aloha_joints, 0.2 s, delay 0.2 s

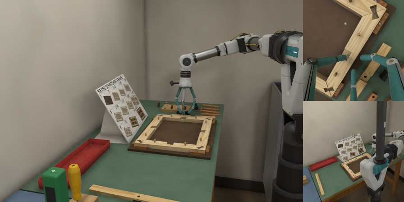R joints 89 84 -104 91 -85 73 -75, 438 -483 57, 2 10 -99, -17 -98 -10, 41, tips 0 -27 199, 23 14 199, -23 14 199. Torso joints 419. Base. Camera 446 1044 556, 11 -96 -27, -99 -11 -2
[1.550, 1.471, -1.809, 1.595, -1.487, 1.268, -1.303, 0.24, 0.000, -0.027, 0.199, 0.023, 0.014, 0.199, -0.023, 0.014, 0.199, 0.419, 0.000, 0.000, 0.000]

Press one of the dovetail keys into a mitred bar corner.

[1.574, 1.556, -1.748, 1.525, -1.504, 1.352, -1.130, 0.16, 0.000, -0.020, 0.199, 0.016, 0.010, 0.199, -0.018, 0.010, 0.199, 0.419, 0.000, 0.000, 0.000]
